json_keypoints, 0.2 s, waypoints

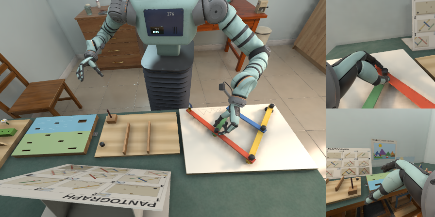R 358 -327 958, 61 55 -57, 79 -50 37, 81, tips 13 -10 103, 18 89 104, 3 90 105. L 531 272 861, 23 -60 -77, -93 -37 0, 15, tips 13 -20 105, 13 -59 106, 5 -37 61. Base. Camera 887 139 1380, -64 -15 -75, -16 99 -7
{"right": {"points": [284.5, -393.2, 1025.7, 318.2, -302.0, 939.3, 397.4, -351.8, 976.1], "thumb": [12.6, -10.3, 103.3], "index": [17.8, 89.0, 104.3], "middle": [3.4, 89.6, 105.3]}, "left": {"points": [503.5, 343.5, 952.8, 514.8, 265.4, 860.7, 547.6, 278.3, 860.6], "thumb": [12.7, -20.0, 104.6], "index": [12.6, -58.8, 105.6], "middle": [5.0, -36.8, 60.5]}, "base": [0.0, 0.0, 0.000]}

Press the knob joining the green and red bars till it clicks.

{"right": {"points": [284.4, -393.4, 1025.8, 318.1, -302.1, 939.3, 397.3, -352.0, 976.1]}, "left": {"points": [499.9, 341.1, 969.1, 511.3, 263.0, 877.0, 544.0, 275.8, 876.9], "thumb": [13.0, -19.7, 104.6], "index": [12.4, -58.8, 105.6], "middle": [5.6, -36.7, 61.9]}}
